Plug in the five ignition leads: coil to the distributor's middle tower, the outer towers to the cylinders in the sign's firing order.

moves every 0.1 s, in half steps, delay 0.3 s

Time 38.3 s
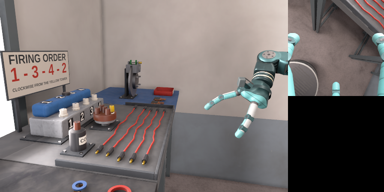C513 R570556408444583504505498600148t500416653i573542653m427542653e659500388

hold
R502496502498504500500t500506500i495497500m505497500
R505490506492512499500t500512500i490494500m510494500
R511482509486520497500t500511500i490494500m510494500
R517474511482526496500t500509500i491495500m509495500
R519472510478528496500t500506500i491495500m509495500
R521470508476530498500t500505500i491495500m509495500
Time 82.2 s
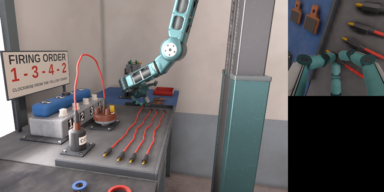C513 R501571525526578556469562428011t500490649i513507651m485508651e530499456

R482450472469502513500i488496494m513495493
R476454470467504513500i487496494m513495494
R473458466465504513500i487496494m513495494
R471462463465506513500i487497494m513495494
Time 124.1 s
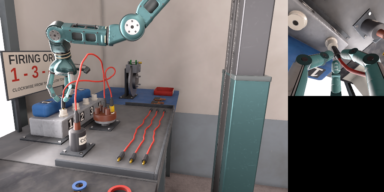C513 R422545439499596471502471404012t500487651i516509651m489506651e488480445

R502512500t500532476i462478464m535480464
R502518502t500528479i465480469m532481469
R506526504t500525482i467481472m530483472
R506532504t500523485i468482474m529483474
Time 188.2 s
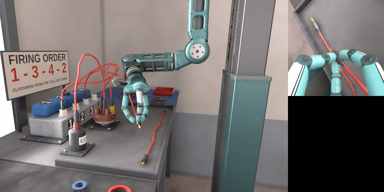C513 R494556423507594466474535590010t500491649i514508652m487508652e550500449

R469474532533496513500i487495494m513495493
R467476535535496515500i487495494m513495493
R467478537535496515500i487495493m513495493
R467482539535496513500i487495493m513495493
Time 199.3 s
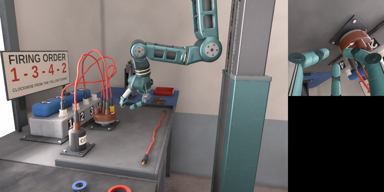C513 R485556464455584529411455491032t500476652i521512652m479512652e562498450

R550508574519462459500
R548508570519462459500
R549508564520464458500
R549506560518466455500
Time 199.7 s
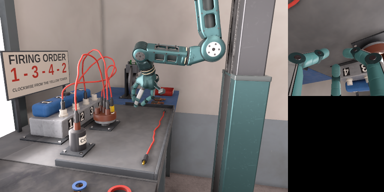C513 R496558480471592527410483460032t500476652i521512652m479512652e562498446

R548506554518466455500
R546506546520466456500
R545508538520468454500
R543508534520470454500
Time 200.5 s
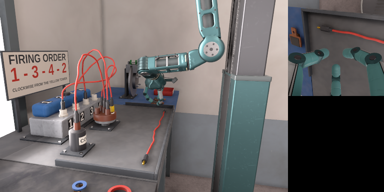C513 R518561502513587547450547427032t500476652i521512652m479512652e562498444

R509520511507494491500
R504512504502498496500
hold
hold
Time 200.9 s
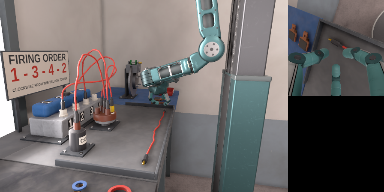C513 R524564506523578558470562428032t500476652i521512652m479512652e561498445

hold
R508522525
R516546546500498500500
R518550546
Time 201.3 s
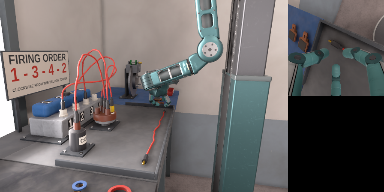C513 R524565506523578559471563428032t500476652i521512652m479512652e561498445

R513540531
R508528521
R505518510t500503500i498499500m502499500
R502510504t500508500i493496500m507496500
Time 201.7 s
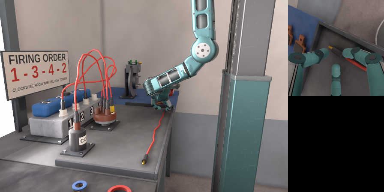C513 R527574514523578559471563428032t500476652i521512652m479512652e554499444

R500506502t500502499i498499499m502499499
Rt500505498i494496497m507496497
R500506500t500508496i490494495m510494495
Rt500510496i488493495m512493495
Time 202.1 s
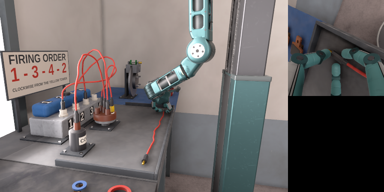C513 R528577516523578559471563428022t500481652i517510652m483510652e552499444

R500504500t500507498i490494496
hold
Rt500501500
hold
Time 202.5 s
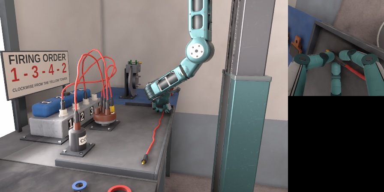C513 R528577516523578559471563428012t500488649i514508650m486508651e552499445

hold
R500498502
R502488500
R502472500i490495495
R500464500t500501499
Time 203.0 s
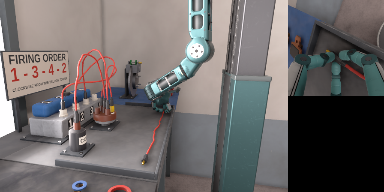C513 R528577516523577559471563428012t500488649i514508651m486508651e552499444

R500472500
hold
hold
hold
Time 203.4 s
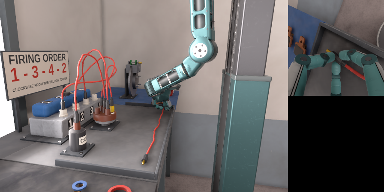C513 R528572516523578559471563428012t500489649i514508651m486508651e556499442

hold
hold
R490476499496502504500
R480452500489504509500
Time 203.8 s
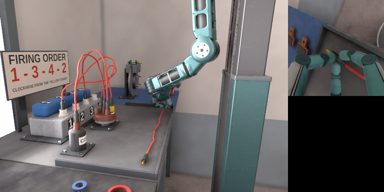C513 R528571516523578559471563428012t500489648i514508651m486508651e556499442

R466442501479506514500
R452446502472508518500
R440452503470508520500
R435458505468508521500
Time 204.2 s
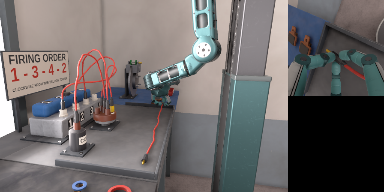C513 R525565516520582554467558425012t500489648i514508651m486508651e558498440

R433462504468508521500
R432464502468508519500
R432468500466510517500
R430470498466510519500
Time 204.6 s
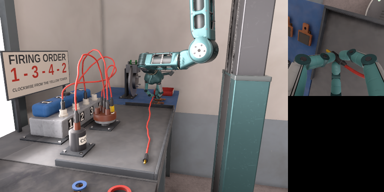C513 R512556516510594533456534417012t500489648i514508651m486508651e550499444

R426470498466510519500
R426470498468510517500
R424472498468510517500
R420474495466512517500
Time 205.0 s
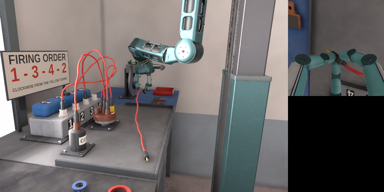C513 R497549515498600510447507415012t500489648i514508651m486508651e538500454

R418476495466512519500
R418478495466512519500
R418482495468512517500
R418484495468512517500
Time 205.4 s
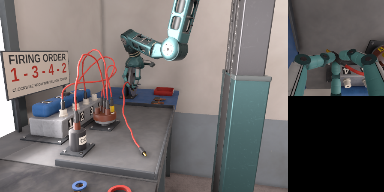C513 R480543513485598486441480421012t500489648i514508651m486508651e525496466

R420488493468512519500
R424492494468512521500
R428496492468510521500
R435500490468510519500
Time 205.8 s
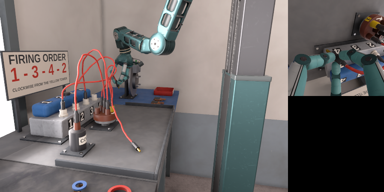C513 R462539511471590466439455434012t500489648i514508651m486508651e515491476

R439506491468512519500
R443512489470512518500
R459518488479508514500
R475522488487504509500
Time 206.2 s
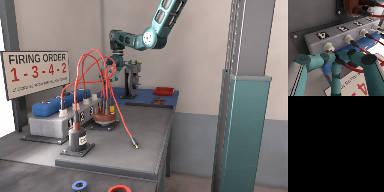C513 R447539509456574449443433452012t500489648i514508651m486508651e509485484

R489516493
hold
hold
hold
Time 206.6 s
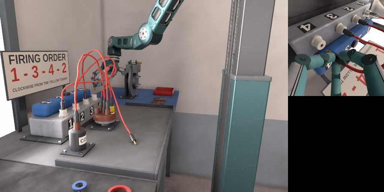C513 R439542506447562442447423465012t500489648i514508651m486508651e506481487

R500510500500502498500
R500520500498502498500
R500520500498500498500
R500516502
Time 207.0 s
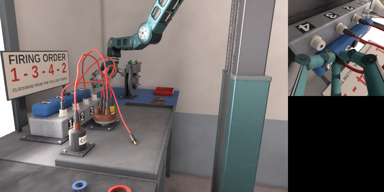C513 R439542506447562442447423465012t500489648i514508651m486508651e505481487

R500512502
R500512500
R500508500
R500504500502500498500
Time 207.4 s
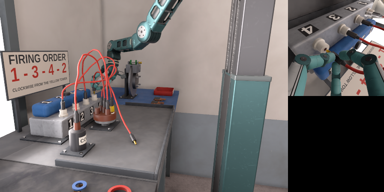C513 R438547506448562442446423466012t500489648i514508651m486508651e504480489

R500502498511500491500
R498500498520500482500
R498498498526500478500
R498498498526500476500
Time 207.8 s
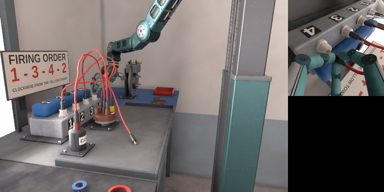C513 R439548506448564443445424465012t500490648i514508651m486508651e504480488

R498498498526500476500
R498498498526500476500
R498498498526500476500
R498498498524500478500
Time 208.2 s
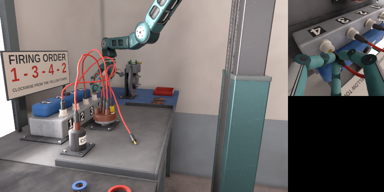C513 R438548506460580455435441453012t500490648i513508651m486508651e501481482

R498498498515500485500
hold
R502502500502500498500
hold
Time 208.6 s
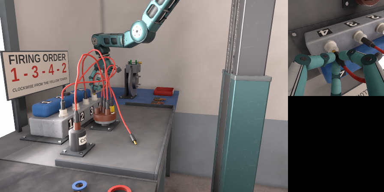C513 R439547506473592471427460444011t500490648i513508651m486508651e497480478

hold
hold
Rt500503499i488493494m513493493
Rt500508496i482490489m518489488
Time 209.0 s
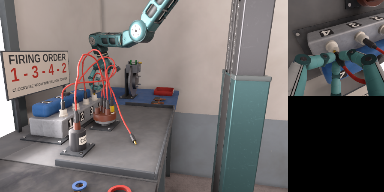C513 R439547506474592472427462443011t500490648i513508651m486508651e497480478

Ri482489488m519489488
hold
hold
Rt500501500
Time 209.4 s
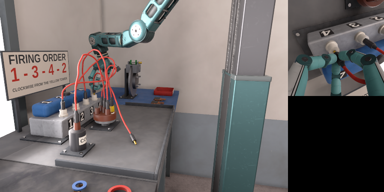C513 R439547506474592472427462443006t500496645i513507650m487508651e497480478

R500502500
R500508500m519489488
R500512500
R500516500
R500518500i482490489
hold
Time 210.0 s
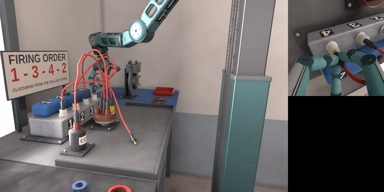C513 R439548506474592472427462443005t500497645i512507650m487508650e497480478

hold
R500504500
R498502500t500503498
R498500500t500501499i494497497m507496497
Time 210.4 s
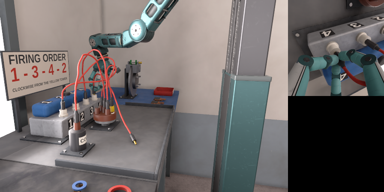C513 R439549506473592472427462443005t500497645i512507650m487508650e496480478

Rt500499500i501500500m499500500
R500498500t500498501
R498496500t500497501i501501500m499501500
R494490498506490499500t500497501i501501500m498501500
R490482495512480497500t500496500i502501499m497502499
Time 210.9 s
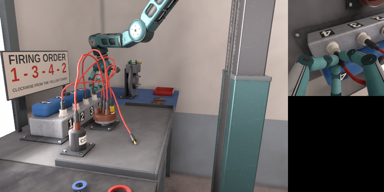C513 R438549506474592472427462443008t500497645i514508650m485508651e496480478

R491480491516476497500i502501499
R493484491514478497500t500491507i504502502m500500502
R494492496510486499500i505503502m506497502
Rt500495505i504502502
